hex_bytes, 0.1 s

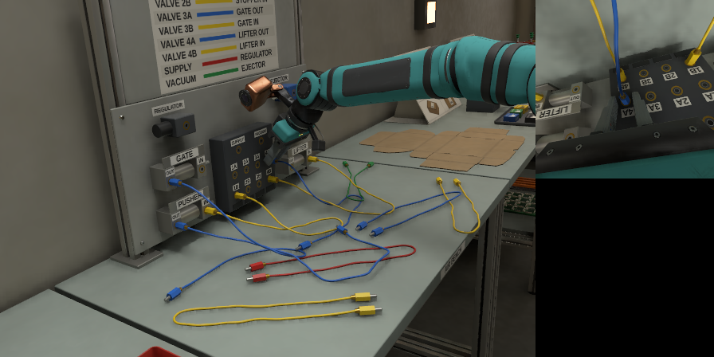R -11 349 1226, -51 77 39, -60 0 -80, 27. Camera 472, -2 31 95, 100 7 0

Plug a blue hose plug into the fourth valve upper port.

800801800800800800BD6
